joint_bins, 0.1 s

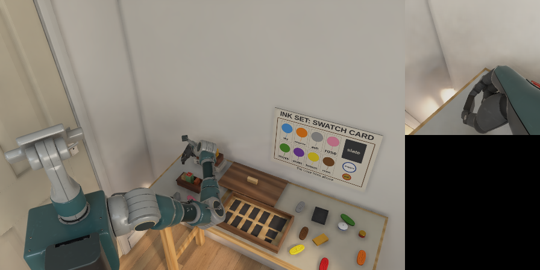R joints 19 42 6 73 65 -56 16, 618 -419 93, 26 56 -79, 91 -42 1, 13, tips 15 27 124, 15 67 125, 6 44 65, -9 41 58, -21 40 52. Torso joints 712. Base. Camera -611 -182 1177, 76 -21 -61, -31 -95 -6

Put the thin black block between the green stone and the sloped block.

122 131 130 140 122 125 144 0 128 128 128 128 128 128 128 128 128 128 128 128 128 128 128 128 128 128 128
